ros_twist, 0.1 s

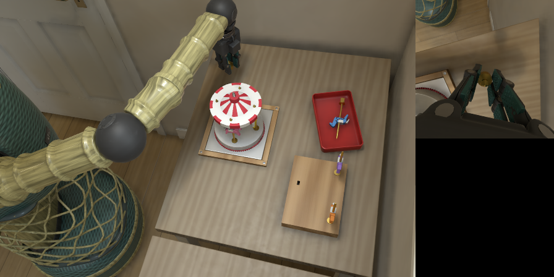R 826 137 74, -1 2 -100, 79 61 0, 25. Camera 817 -785 1177, -7 51 -86, 98 -11 -15

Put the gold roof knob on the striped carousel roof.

twist: {linear: {x: 0.000, y: -0.135, z: 0.178}, angular: {x: 0.03, y: 0.03, z: 0.85}}
gripper: {position: 0.000}
